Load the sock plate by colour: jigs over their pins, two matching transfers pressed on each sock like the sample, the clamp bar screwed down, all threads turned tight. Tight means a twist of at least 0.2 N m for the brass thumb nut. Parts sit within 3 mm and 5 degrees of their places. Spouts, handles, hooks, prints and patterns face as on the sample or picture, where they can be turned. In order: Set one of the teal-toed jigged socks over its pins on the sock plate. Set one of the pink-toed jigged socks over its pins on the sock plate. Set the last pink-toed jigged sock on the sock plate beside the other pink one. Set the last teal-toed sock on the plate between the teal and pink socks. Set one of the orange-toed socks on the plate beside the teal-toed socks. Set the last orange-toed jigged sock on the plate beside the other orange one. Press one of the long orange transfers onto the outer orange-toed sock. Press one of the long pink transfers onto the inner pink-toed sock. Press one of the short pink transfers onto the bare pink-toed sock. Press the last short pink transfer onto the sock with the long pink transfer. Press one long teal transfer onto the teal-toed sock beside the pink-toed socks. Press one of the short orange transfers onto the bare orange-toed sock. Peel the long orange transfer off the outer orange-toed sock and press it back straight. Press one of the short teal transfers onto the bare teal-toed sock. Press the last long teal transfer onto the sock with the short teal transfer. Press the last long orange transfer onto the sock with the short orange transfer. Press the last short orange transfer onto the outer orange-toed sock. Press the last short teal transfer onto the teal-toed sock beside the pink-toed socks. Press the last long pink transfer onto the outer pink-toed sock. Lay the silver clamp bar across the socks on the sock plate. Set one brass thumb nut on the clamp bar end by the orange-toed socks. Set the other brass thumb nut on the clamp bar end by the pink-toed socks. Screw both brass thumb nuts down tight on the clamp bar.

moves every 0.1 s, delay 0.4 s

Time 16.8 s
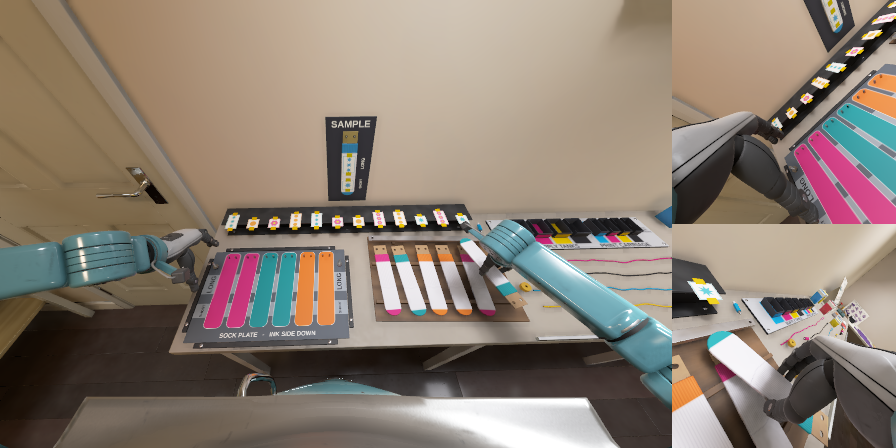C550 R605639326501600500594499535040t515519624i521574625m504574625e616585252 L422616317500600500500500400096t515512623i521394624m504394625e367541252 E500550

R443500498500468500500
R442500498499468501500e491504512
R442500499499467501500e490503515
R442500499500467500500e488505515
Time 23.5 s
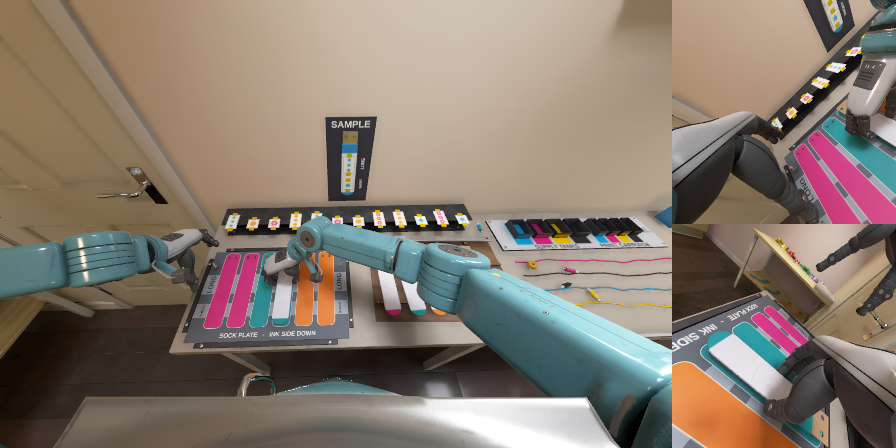C550 R463648322500600498400500498040t515519624i521574625m504574625e546582292 L422616317500600500500500400096t515512623i521394624m504394625e367541252 E500550

hold
R500501500
R500502500499499500500
R500505500
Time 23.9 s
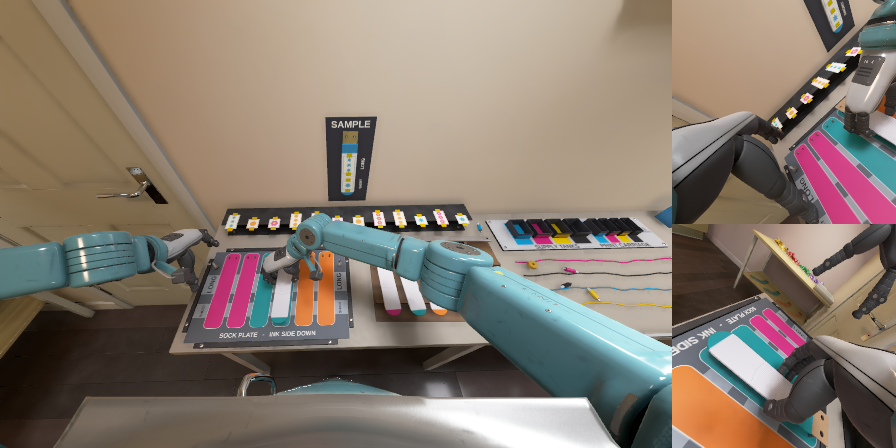C550 R463647322500600498400500498040t515519624i521574625m504574625e547581292 L422616317500600500500500400096t515512623i521394624m504394625e367541252 E500550

R500507500
R500508499
R500509500
R500508500
R500505500
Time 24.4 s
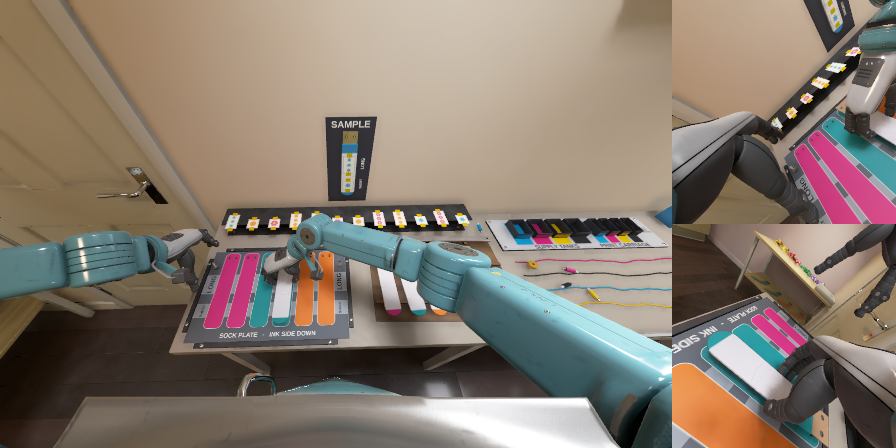C550 R463648322500600497400500497040t515519624i521574625m504574625e546581292 L422616317500600500500500400096t515512623i521394624m504394625e367541252 E500550

hold
hold
hold
R500498500
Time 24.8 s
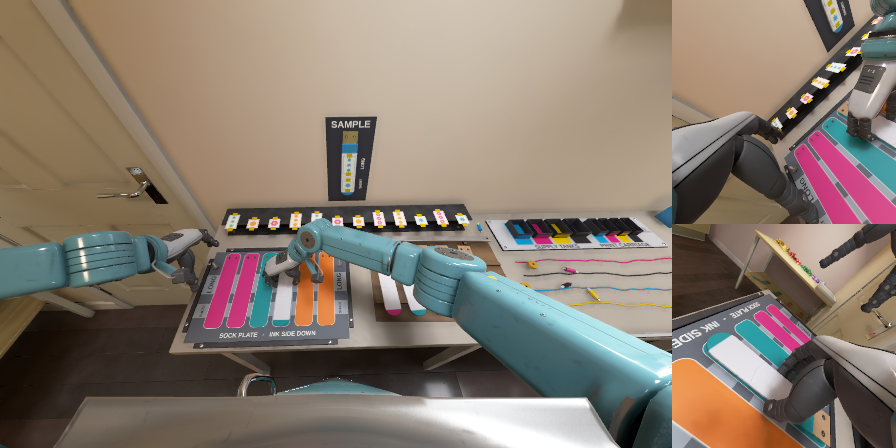C550 R463652322500600497400500497040t515519624i521574625m504574625e544583290 L422616317500600500500500400096t515512623i521394624m504394625e367541252 E500550

R500495500
R500491500
R501489500e506494506
R500490500
R500493500
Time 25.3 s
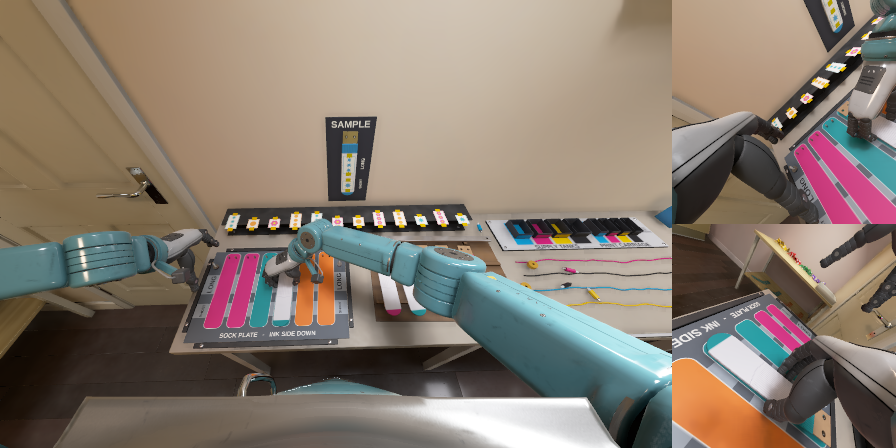C550 R463651321500600497400500497040t515519624i521574625m504574625e545583291 L422616317500600500500500400096t515512623i521394624m504394625e367541252 E500550

hold
hold
hold
R499501501
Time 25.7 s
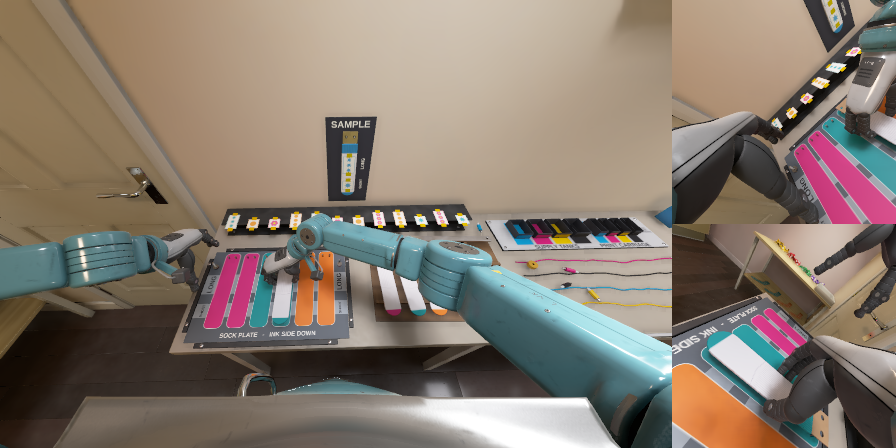C550 R463647321500600497400500497040t515519624i521574625m504574625e546581292 L422616317500600500500500400096t515512623i521394624m504394625e367541252 E500550

R498502502499500500500
R498505503
R499507502
R500509502
R500509501
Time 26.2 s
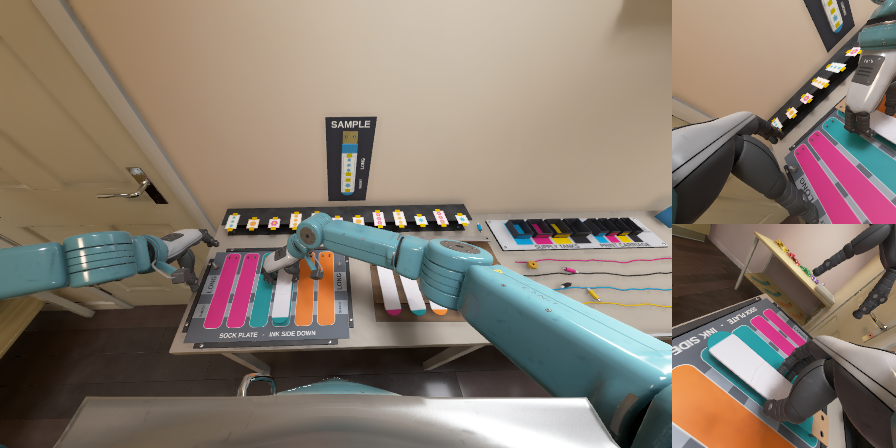C550 R463647322500600497400500497040t515519624i521574625m504574625e546581292 L422616317500600500500500400096t515512623i521394624m504394625e367541252 E500550

R499507500
R499504500
R500502500
hold
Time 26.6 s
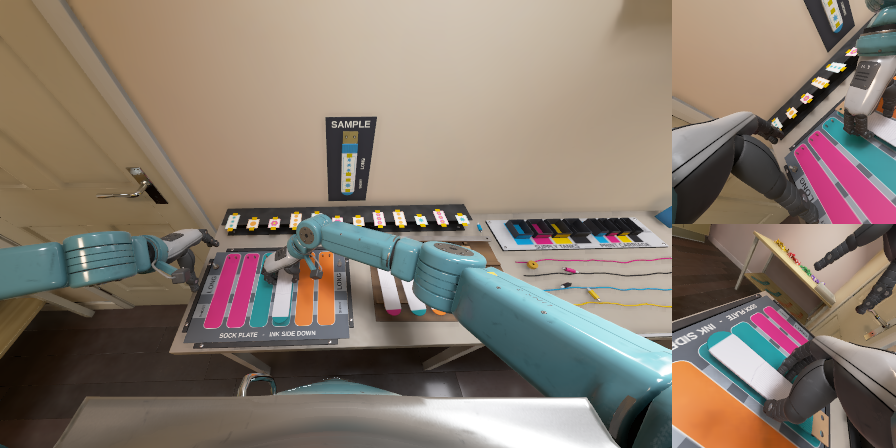C550 R462650323500600496400500497040t515519624i521574625m504574625e544581291 L422616317500600500500500400096t515512623i521394624m504394625e367541252 E500550

hold
Rt501505500i499497500m500499500
Rt501500500i500499500m500499500
Rt500499500i500501500m500501500
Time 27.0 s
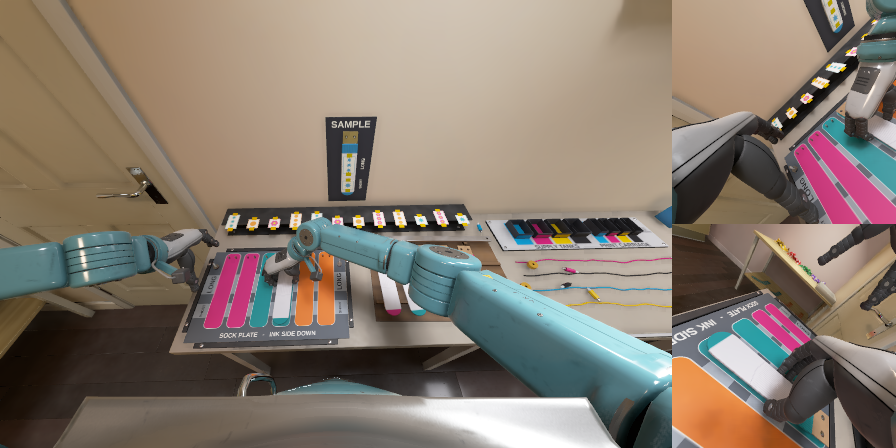C550 R462652323500600496400500497040t515519624i521574625m504574625e542582290 L422616317500600500500500400096t515512623i521394624m504394625e367541252 E500550

Rt500498500i500502500m500502500
Ri500502500
hold
hold
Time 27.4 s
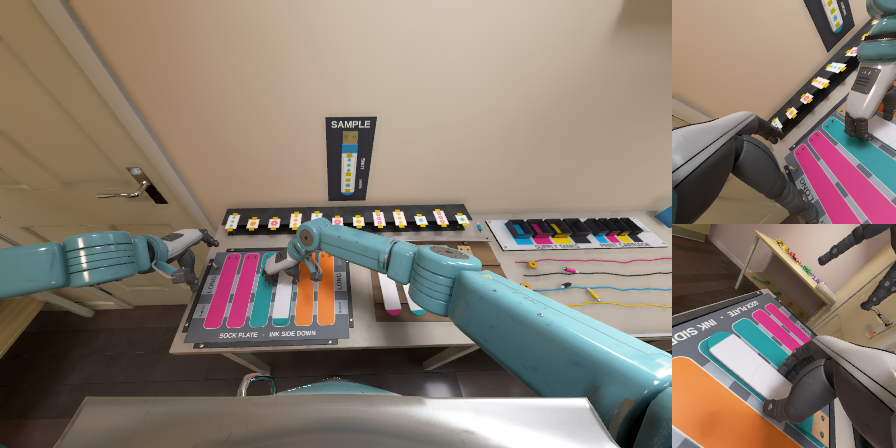C550 R462652323500600496400500497041t516518625i521574625m504574625e542582290 L422616317500600500500500400096t515512623i521394624m504394625e367541252 E500550

hold
R501498500i500501500m500501500
R501495500
R502491500t499497500i500504500m500504500
